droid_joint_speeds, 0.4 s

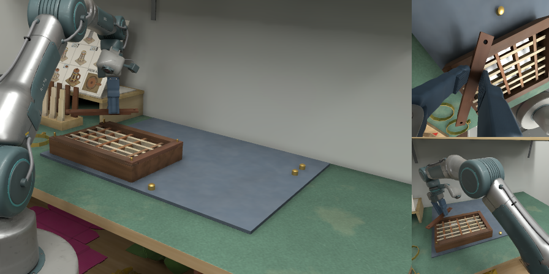R joints -27 46 59 -5 87 -112, 616 269 121, -14 -17 -98, -64 -74 22, 22. Torso joints 78. Base. Camera -371 -696 506, 80 51 -32, 55 -83 6

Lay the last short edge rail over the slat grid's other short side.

[-0.30, -0.11, 0.24, -0.28, -0.16, -0.88, 1.00, 0.000, 0.000, 0.000, 0.000]
